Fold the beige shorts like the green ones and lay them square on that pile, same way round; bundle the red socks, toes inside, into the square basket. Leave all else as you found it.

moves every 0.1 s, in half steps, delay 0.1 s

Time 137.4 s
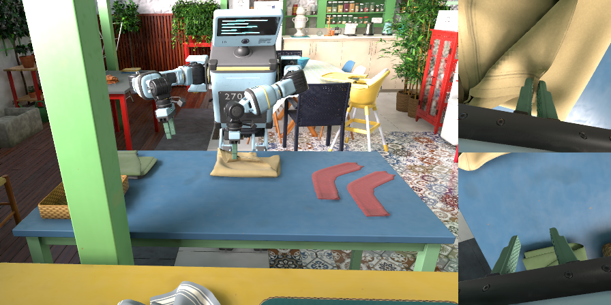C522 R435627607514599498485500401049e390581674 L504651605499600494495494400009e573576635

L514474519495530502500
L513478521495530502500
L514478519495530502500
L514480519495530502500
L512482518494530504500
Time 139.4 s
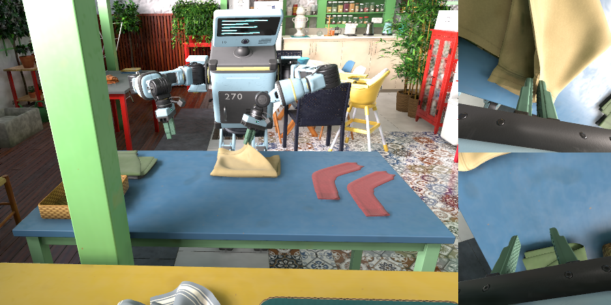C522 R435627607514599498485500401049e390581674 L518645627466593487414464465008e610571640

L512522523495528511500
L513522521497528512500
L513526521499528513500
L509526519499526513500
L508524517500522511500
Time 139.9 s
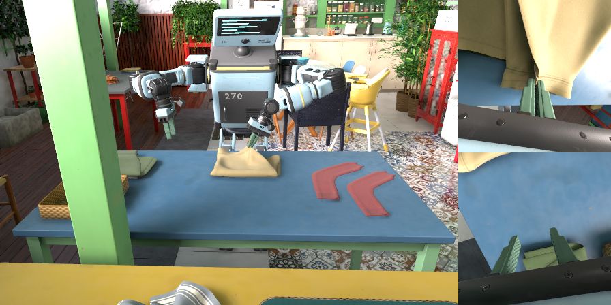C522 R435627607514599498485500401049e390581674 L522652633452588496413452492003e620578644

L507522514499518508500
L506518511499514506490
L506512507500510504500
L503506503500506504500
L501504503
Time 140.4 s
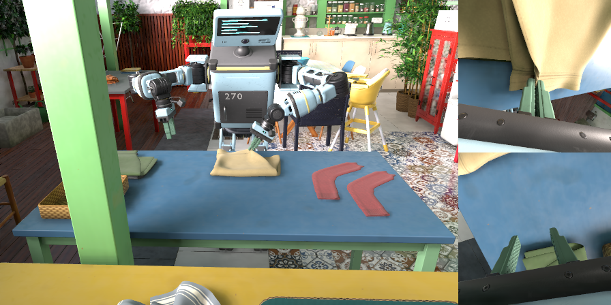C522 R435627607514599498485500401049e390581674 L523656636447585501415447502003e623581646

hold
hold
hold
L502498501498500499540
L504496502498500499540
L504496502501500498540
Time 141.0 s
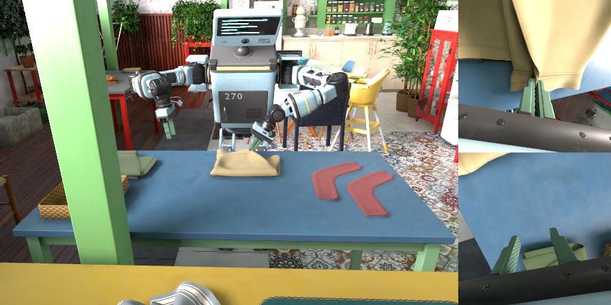C522 R435627607514599498485500401049e390581674 L523656636447585501415447503014e624582646

L504496500501500498539
L504496500500500500500
L506494501
L520484500501498498500
L534470497501496494500
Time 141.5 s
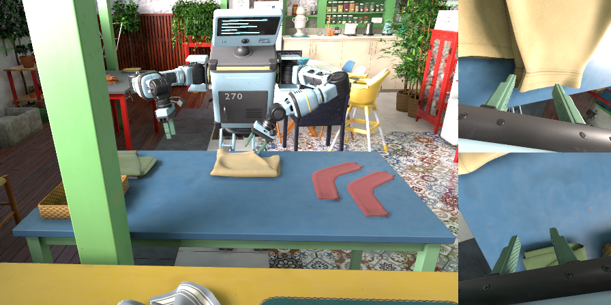C522 R435627607514599498485500401049e390581674 L524655636447585501415447503061e625581647

L542456494500494489500e525458517
L543450492502490486500e523452517
L535452489505482485500e516458513
L528456486506478485500e505464509
L522460479506476485500e500464504
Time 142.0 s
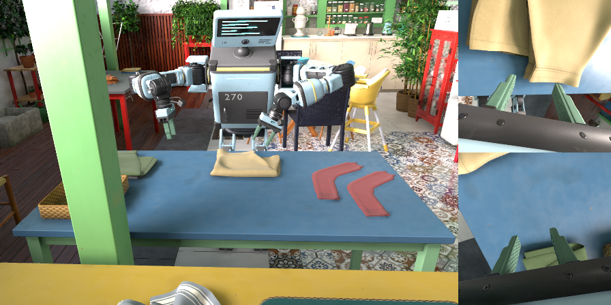C522 R435626607514599498485500401049e390581674 L535642634457590498410457492061e631569652

L519466476506474485500e494466499
L516466472506474485500
L515466470506474485500
L512470468506474485500
L510476467506476485500
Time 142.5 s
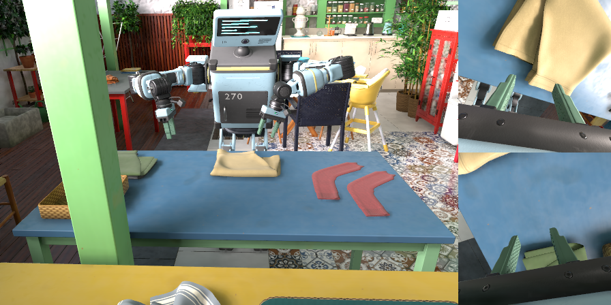C522 R435627607514599498485500401049e390581674 L540633628469595495410469470061e629562651

L508480466506476487500
L507482468506474487500
L504484471507474490500
L501486472509472493500
L499488473509472495500e477484492
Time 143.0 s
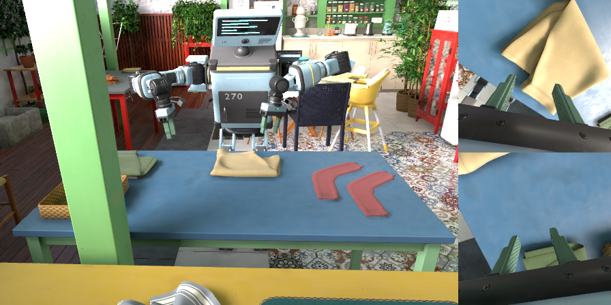C522 R435627607514599498485500401049e390581674 L542627619483598496418483445061e621557648

L499488473508472497500
L499488473510472498500
L499490471510472498500
L499492471508472497500
L498494471507472499500
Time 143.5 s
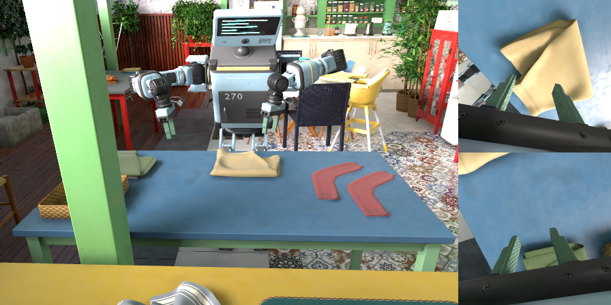C522 R435627607514599498485500401049e390581674 L542624611486599501436492424061e616555646

L498494471507472499500
L497496472508474497500
L497498477508478497500
L500500480505482498500
L499500487503488499500
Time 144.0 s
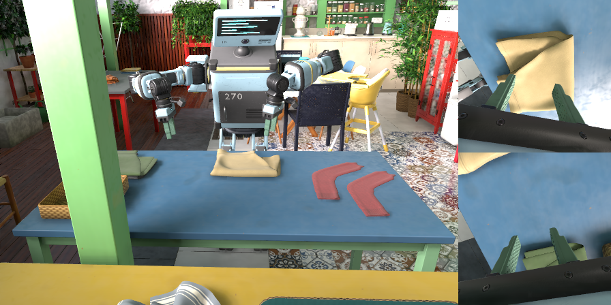C522 R435627607514599498485500401049e390581674 L541623604488599504454498411061e611556644

L500500491502494501500
hold
L501500498500498500500
hold
hold
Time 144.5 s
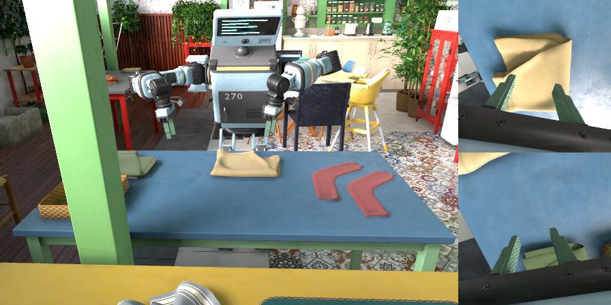C522 R435627607514599498485500401049e390581674 L541623602487599505460500408061e610556643

B501500500
B509502500
B524504499
B539507498
L500506489 B548508497
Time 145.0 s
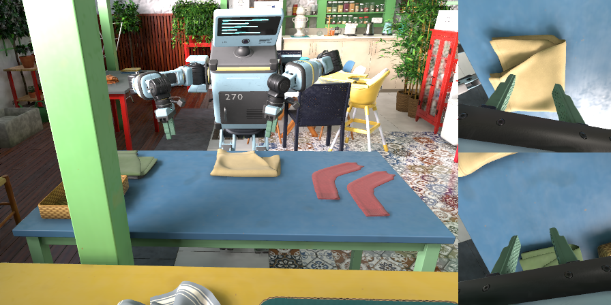C522 R435626601514599497485499401049e391581670 L541622597488599505460499409061e610556639

B549508497
B542507498
B529505499
hold
hold
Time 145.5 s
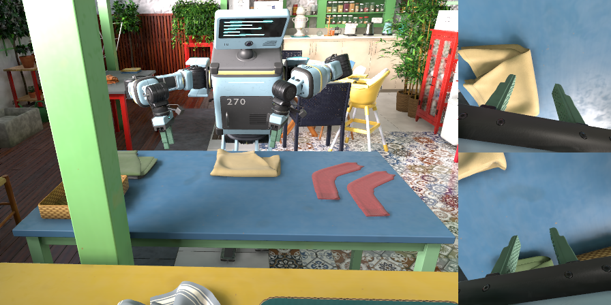C522 R437627578513599498484500401049e393581647 L543623572488599506459500409061e612556614

hold
hold
hold
hold
hold
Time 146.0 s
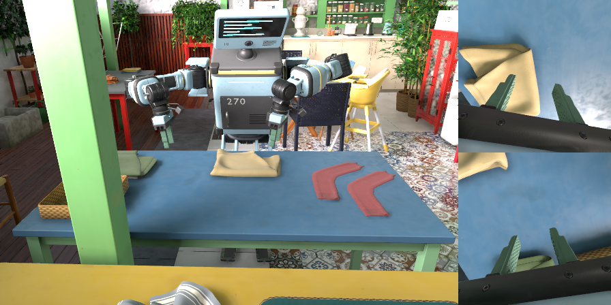C522 R437627580514599498484500401049e393581648 L542623574488599506459500409061e612556615

hold
hold
hold
R509500500503500499522 L500502500503498499510
R522500501506498501500 L497504501505494498500
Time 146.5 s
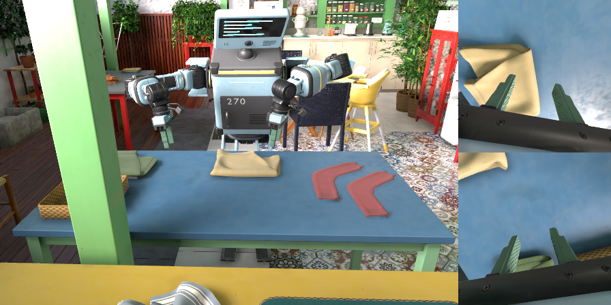C522 R437627580514599498484500401049e393581648 L542623574488599506459500409061e612556615

R540504498513496501500 L497510501511490496500
R556508496517496501500 L495516502516488494500
R566512498520496500500 L495522502520486494500
R565514500520496500500 L494524504520484494500
R565516502522496501500 L494524504518484493500
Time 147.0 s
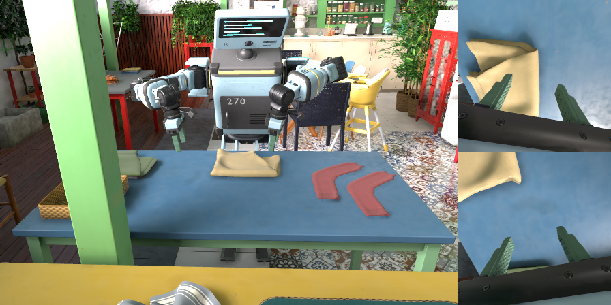C522 R450628579513598512487514402071e401582639 L541627575491598518470514406071e607559612

R565520502522494501500e556504457 L494526504518484493500
R565524500520494500500 L494528504521484492500
R564524499520496500500 L491530505521484492500
R560526502522496501500 L491530505518484493500
R560528502520496500500 L493530506518484493500
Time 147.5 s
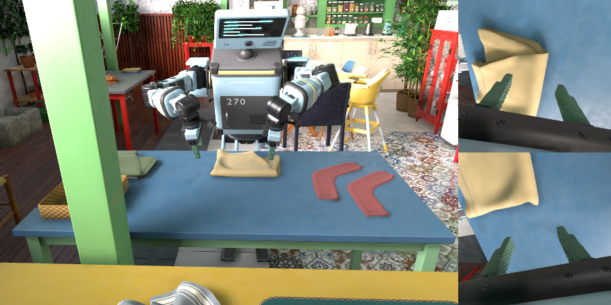C522 R467634579512594532492533406071e417584627 L539634576494593535486534407071e598566609

R562530503520496498500 L492532508520488494500
R559534504522498499500 L491534507521494496500
R555540504522498499500 L492536508522498499500
R551542507520500498500 L492536508520498498500
R538534508516500498500 L493528506516500498500
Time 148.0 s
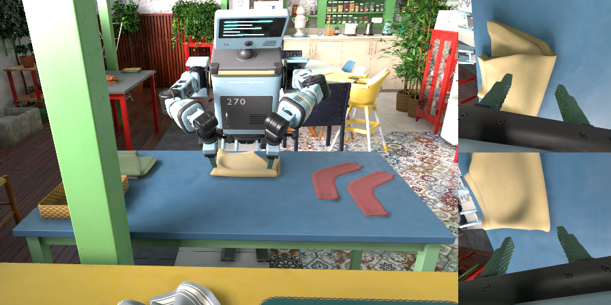C522 R485645581512584553494554416071e440593618 L537644578494584554495554416071e586579606

R522522505509500500500 L496518505510500498500
R510510502 L498508504504500500500
hold
R502500501500500500500
R500500500
hold
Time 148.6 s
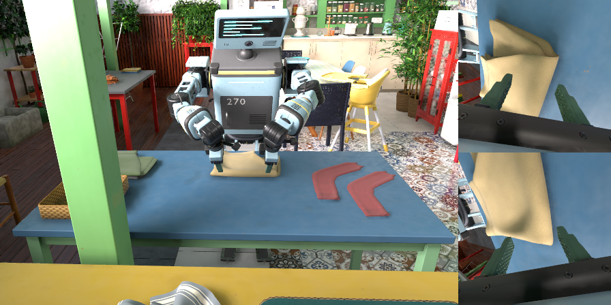C522 R488648581513582556495557418071e445595618 L536646578495581558495558418071e583582607

R500502500 L500502500498500499500
R501518507496500500500e486500503 L501516507494500499500
R503536514491500500500 L501532513491500500500
R502542516488500502500 L501540518488500502500
R502540516488500502500 L501538518488500502500
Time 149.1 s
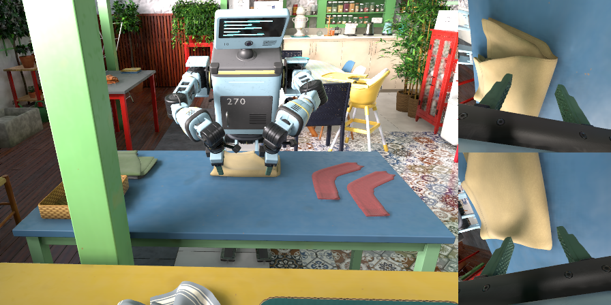C522 R488654584512585552494553415071e441597619 L536652581495585553495553415071e588582607

R502524510 L502522510e514492502
R501508503498500499500 L501508503497500501500e501496498
hold
L500500500
hold
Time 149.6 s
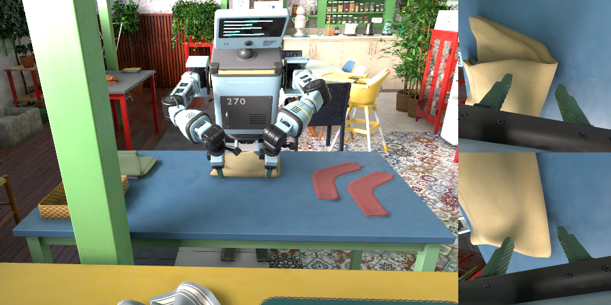C522 R488657585512586549494550414071e438598620 L537655582494586550494550413071e590582607

R500504500 L500504500
R499508502 L499508502
R501510503 L499510502
R499510502 L499510502
R499510502 L499510502
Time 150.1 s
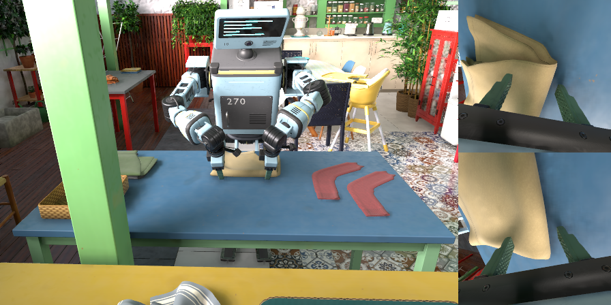C522 R488659585512586549495550414071e439599620 L536657582494586550494550413071e590583607

R500510500 L499510502
R500500500 L500500500
hold
hold
hold
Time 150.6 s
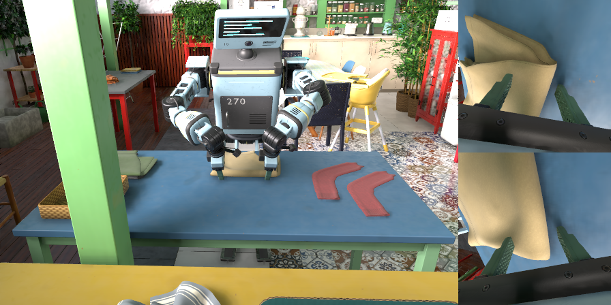C522 R488659585512586549494550414071e438599620 L536657582494587550494550413070e590583607

hold
hold
R501504503500500500488 L501504503501500498488
R500506504 L500506504
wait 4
R501504503500502500487 L501504503500500500487
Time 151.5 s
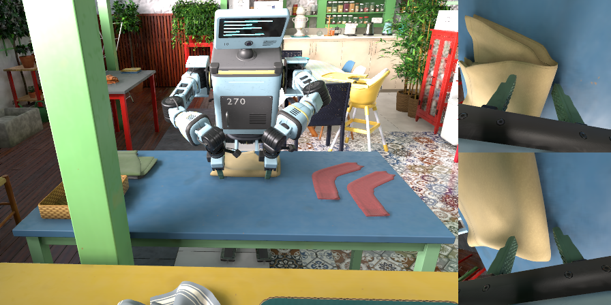C522 R488660586512586549494550414059e438600620 L536658583495586550495550413058e590583607

R500506504 L500506504
R500506504500500500500 L500506504
hold
hold
R500500500
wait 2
R501504503500500500490 L501504503500500500490
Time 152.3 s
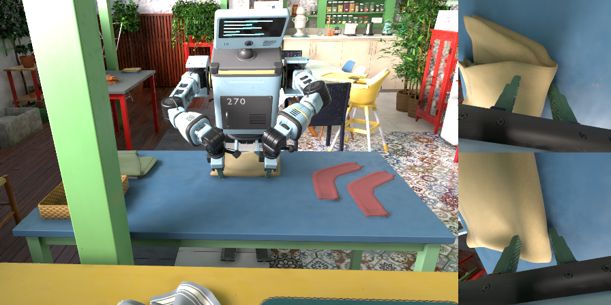C522 R488661587512586549494550414046e437600621 L537659583495586550495550413046e590583607

R501506503500500500490 L500506504500500500490
R500506504500500500490 L500506504502500501490
L500502500500500500497
hold
L499500502
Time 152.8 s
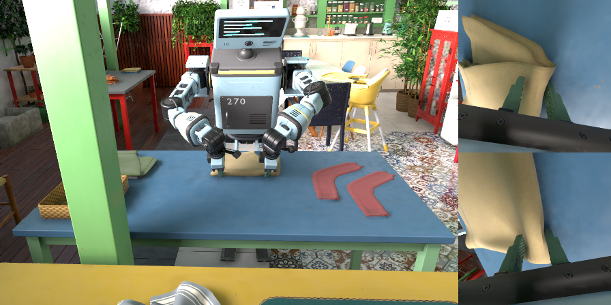C522 R489661587512586549494550413034e437601621 L537660584495586550495550413033e590584607

hold
hold
hold
R500504500500500500490 L500502500502500501490
R499506502500500500490 L501504503502500501490
R501506503500500500490 L501504503500500500490
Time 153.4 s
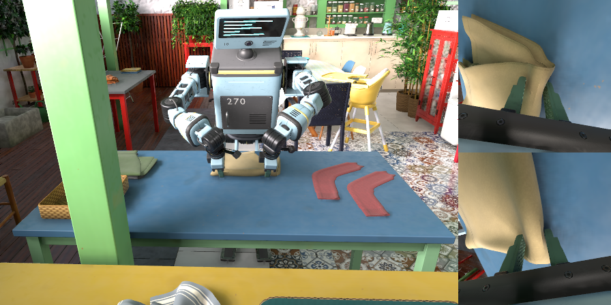C522 R489662587512586549494550413024e437601621 L537660584495586551495550414023e590584607

R500500500500500500490 L500502500500500500490
R500500500500500500490 L500500500500500500490
R500500500500500500492 L500502500500500500493
R500500500500500500493 L500502500500500500494
R500502500500500500494 L500502500500500500495
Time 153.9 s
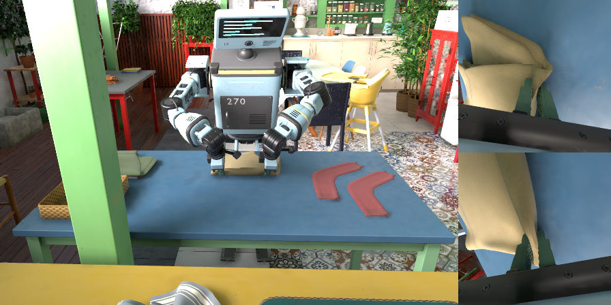C522 R489662587512586549494550413011e437601621 L537660584495586550495550414010e590584607

R500502500500500500494 L500500500500502500495
R499502502500500500495 L502500501500502500495
R499502502500500500495
R500502500500500500495 L500502500
hold
hold
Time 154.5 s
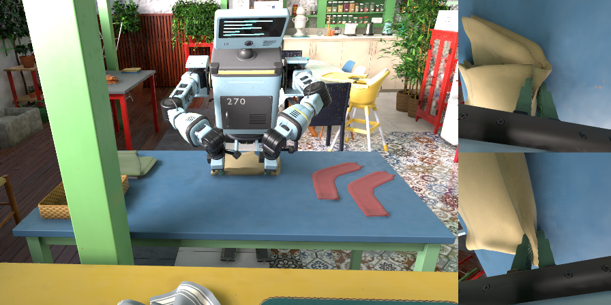C522 R489662587513586549494550414011e437601621 L537660584495586550494550414009e590584607

hold
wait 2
R499494502497500501500 L501496503496500500500
R498486504493498501500 L500486504493500501500
R499476508489498500500 L500474509488500502500
R499468513487500501500 L502468512487498501500
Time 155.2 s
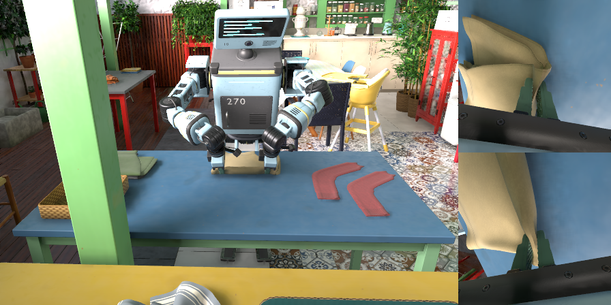C522 R489660588512588546494547412010e435600621 L537658585495588547494547412009e592582607

R500464515486500503500 L500464515484498502500
R500466520486500503500 L501466518484500502500
R501466522485500500500 L502466520484500502500
R501466522485500500500e465476511 L501466522484500502500
R500468524485500500500e470474509 L500466524485500500500
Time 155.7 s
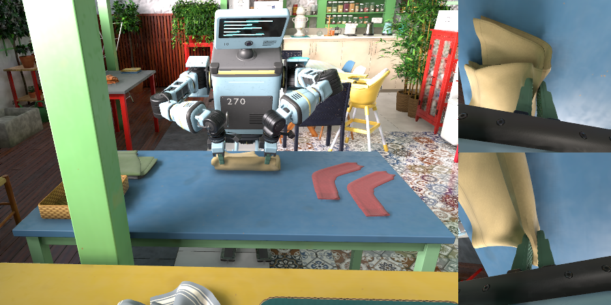C522 R489651593511594533494534406010e426596624 L537649590493594533494533406008e602571609

R501470529485500500500 L501468527485500500500e523458512
R502470531485500500500 L502470529486500503500e522454514
R501472533486500503500e486488507 L502472531486500503500e521460516
R502476525488500502500e483484508 L500474524488500502500
R500490520494498499500 L503488519494500499500
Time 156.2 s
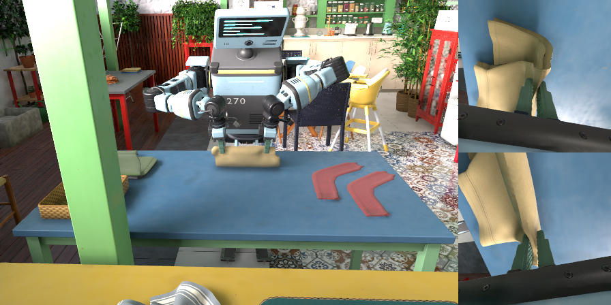C522 R490643601509598519493519402010e418590627 L537641598492598520494519402008e608560612

R499490508 L500490509
R499498502500500500500
hold
hold
hold
R501492507497500501500 L500494504497502501500
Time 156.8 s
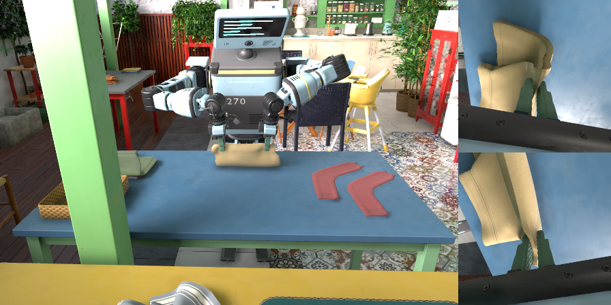C522 R490642602510598517494517402010e416589628 L538639599492598518494518402008e609557613

R500484515 L501486513496502500500
R500472524495500502500 L501472522493500501500
R502466531493500501500 L502464529491500500500
R503460534491500500500 L503460534491500500500
R503460534491500500500 L503460534491500500500
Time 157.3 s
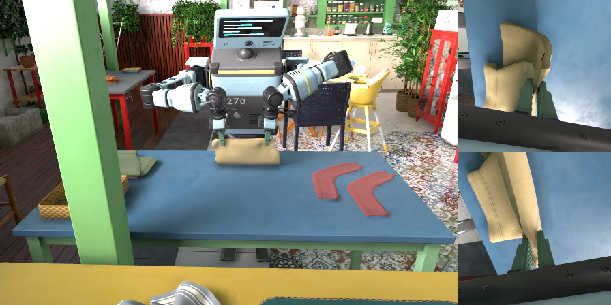C522 R490636607509599513494513401010e414586629 L538634604492599513493513401008e612553616

R501458533493500501500 L502458531491502500500
R502458531493500501500 L502456529493502501500
R502456529494500499500 L502456529493500501500e510466522
R502456531494500499500 L502456529494500499500e508462523
R501454529493500501500 L501454529494500499500e508466523
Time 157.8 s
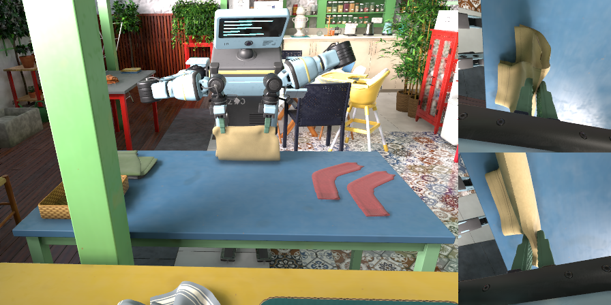C522 R491625616509599505493505400010e412580630 L539623613491599505493505400008e616544621

R501456527495500502500 L501456527494500499500e510470522
R502466520496500500500 L502466520496500500500e511482516
R501478513 L502476512497500501500e510496507
R499490506 L500488504e508504501
hold
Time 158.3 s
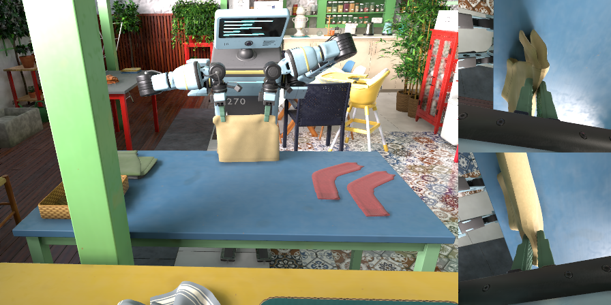C522 R491615622509600500493500400010e412574630 L539613619491600500493500400008e618538626

L500500500
hold
hold
hold
hold
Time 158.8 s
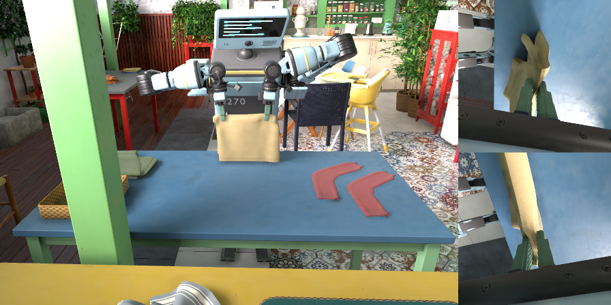C522 R491614622509600500493500400010e412574630 L539613619491600501493500400008e618538626

hold
hold
hold
hold
hold
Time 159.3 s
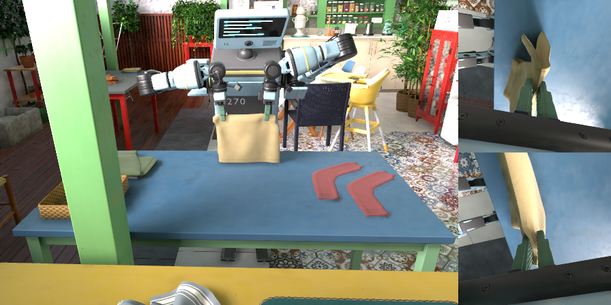C522 R491614622509600500493500400010e412574630 L539613619491600501493500400008e618538626

hold
hold
hold
hold
hold
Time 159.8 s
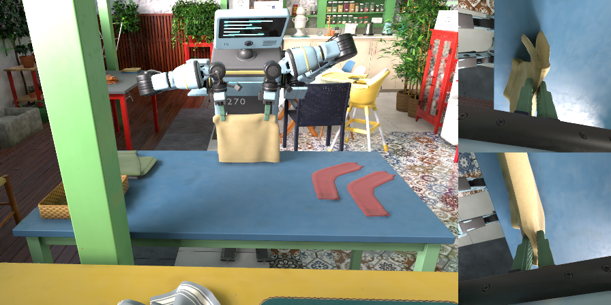C522 R491614622509600500493500400010e412574630 L539613619491600501493500400008e618538626

hold
hold
hold
hold
hold
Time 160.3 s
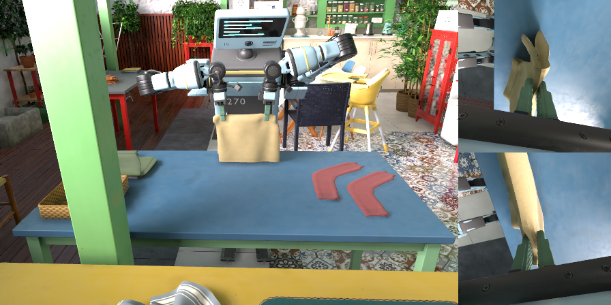C522 R491614622509600500493500400010e412574630 L539613619491600501493500400008e618538626

hold
hold
R501484498 L501484498
R499470497 L499468497e507500503
R500458496 L500458496e511506500
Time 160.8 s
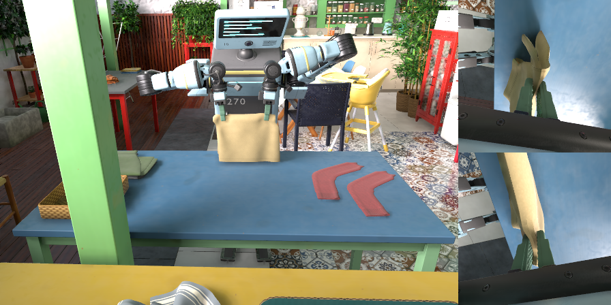C522 R491613622509600500493500400010e412573630 L539611619491600501493500400008e618538626

R500454496 L500454496e507500503
R498450495 L501450494500498500500e505492509
R498452495 L500450496e504496506
R500458496 L500456496e503506499
R500466496499498502500 L500464496e501504498
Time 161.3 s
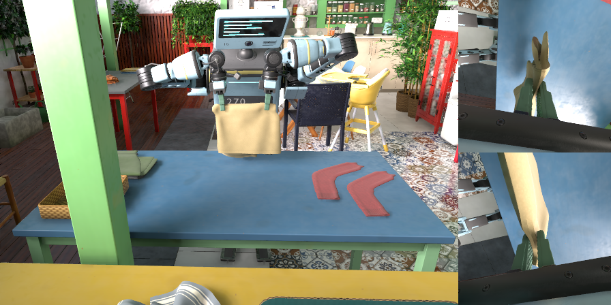C522 R491601621509600500493500400010e413567630 L539599618491600500493500400008e620538627

R501480498 L501480498
hold
hold
hold
hold
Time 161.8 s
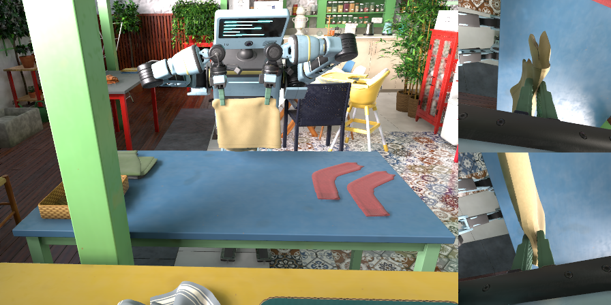C522 R491596620508600499494500400010e414564630 L539594617491600501493500400008e620538627

hold
hold
hold
hold
hold
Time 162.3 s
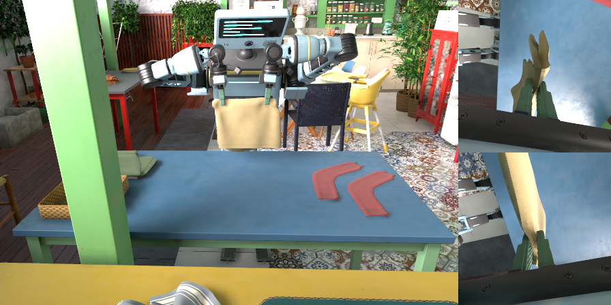C522 R491596620508600499494500400010e414564630 L539594617491600501493500400008e620538627

hold
hold
hold
hold
hold
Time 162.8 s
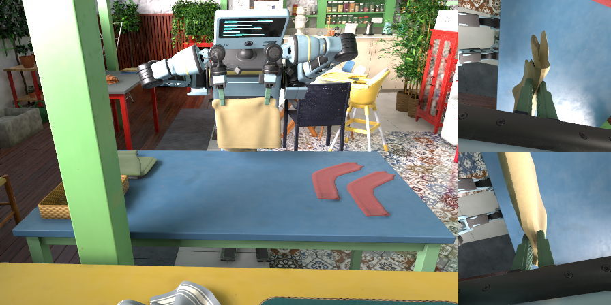C522 R491596620508600499494500400010e414564630 L539594617491600501493500400008e620538627

hold
hold
hold
hold
B500499500
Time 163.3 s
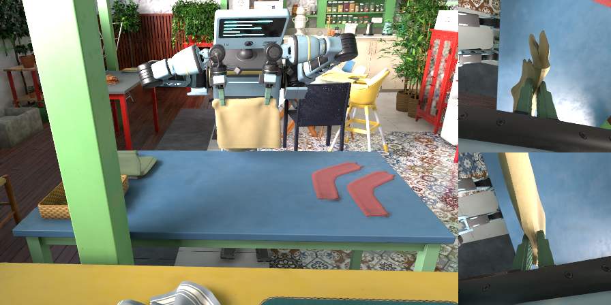C522 R491596620508600499494500400010e414564630 L539594617491600501493500400008e620538627

B500496500
B499493499
B499489498
B498486498
B498483498
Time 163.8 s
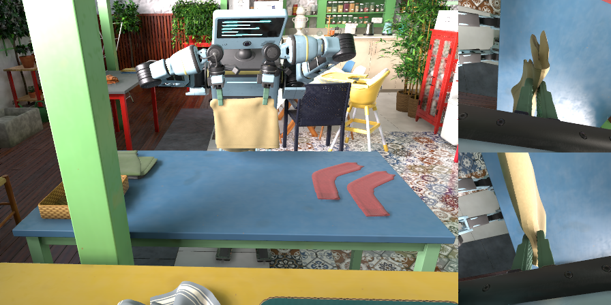C522 R488596621508600499494500400010e411564631 L536594618491600501493500400008e617538627

B498481498
B498478498
B497476497
B497473497
B497471496
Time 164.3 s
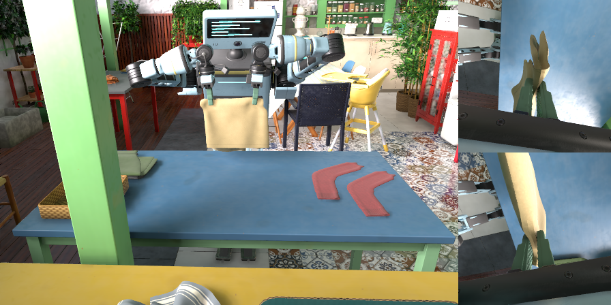C522 R475596623508600499493500400010e396564635 L523594620491600501492500400008e603538629

B497469496
B497467496
B496465496
B496464496
B496463496
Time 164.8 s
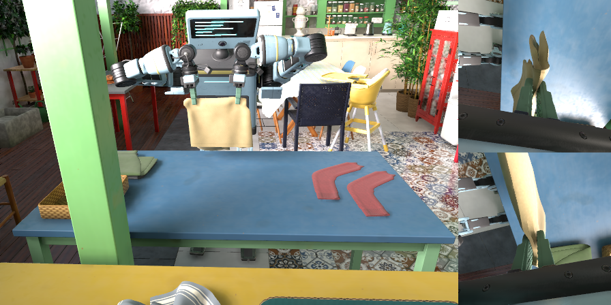C522 R456596627508600499491500400010e377564640 L503594623491600501491500400008e583538631

B496462496
B496461495
B496461495
B495461495
B495461496
